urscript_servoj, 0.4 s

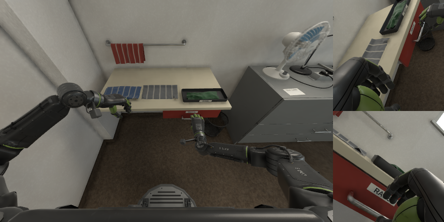R joints 42 39 -93 89 -49 -64 121, 553 -176 737, 72 -1 -69, 69 -1 72, 30, tips 15 24 124, 21 70 125, 4 69 125, -12 70 122, -28 72 109. L joints 44 61 -39 119 74 -64 1, 453 209 937, 8 -6 -100, -70 70 -9, 26, tips 15 -26 124, 21 -67 125, 4 -67 125, -12 -67 122, -28 -70 109. Torso joints 392. Base. Head 0 49. Camera 100 0 1359, 66 0 -75, 0 -100 0
servoj([0.7391, 0.6725, -1.6281, 1.5501, -0.8596, -1.1228, 2.1189]) # right
rq_move(175) # right
set_thumb([0.015, 0.024, 0.124]) # right
set_index([0.021, 0.070, 0.125]) # right
set_middle([0.004, 0.069, 0.125]) # right
set_ring([-0.012, 0.070, 0.122]) # right
set_little([-0.028, 0.072, 0.109]) # right
servoj([0.7611, 1.0729, -0.6778, 2.0758, 1.2981, -1.1244, 0.0114]) # left
rq_move(185) # left
set_thumb([0.015, -0.026, 0.124]) # left
set_index([0.021, -0.067, 0.125]) # left
set_middle([0.004, -0.067, 0.125]) # left
set_ring([-0.012, -0.067, 0.122]) # left
set_little([-0.028, -0.070, 0.109]) # left
set_torso([0.392])
set_base([0.000, 0.000, 0.0000])
set_head([-0.0017, 0.8496])

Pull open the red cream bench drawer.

servoj([0.7393, 0.5912, -1.6150, 1.3518, -0.8847, -1.0268, 2.2022]) # right
rq_move(174) # right
set_little([-0.027, 0.073, 0.109]) # right
rq_move(186) # left
set_ring([-0.012, -0.068, 0.122]) # left
set_little([-0.027, -0.069, 0.109]) # left
set_base([0.000, 0.000, 0.0001])
